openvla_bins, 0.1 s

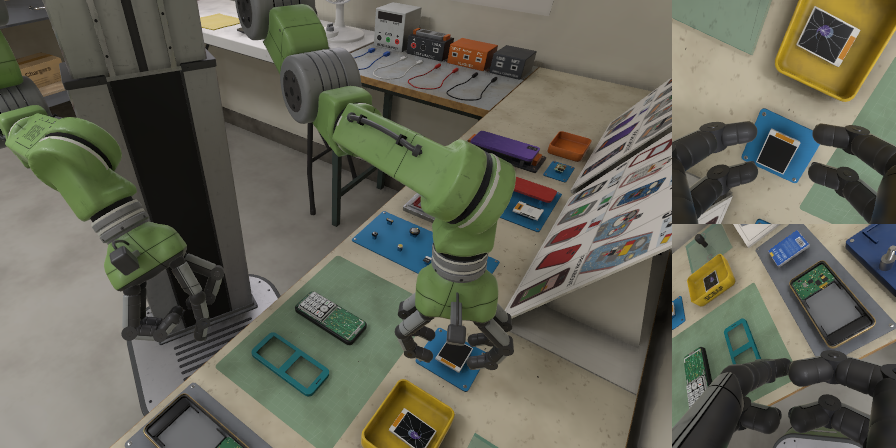R -175 136 557, 51 84 17, -83 53 -16, 0, tips 0 0 147, 18 11 108, -18 11 109, -18 -11 108. L 151 170 580, 8 82 56, -96 -7 25, 41, tips 18 29 130, 18 -28 131, -18 -29 130, -18 28 131. Base. Camera 543, 1 -78 -63

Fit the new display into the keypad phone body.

128 128 128 128 128 128 0 128 128 128 128 128 128 128 128 128 128 128 128 131 127 134 133 139 144 83 128 128 128 128 128 128 128 128 128 128 128 128 128 128 128
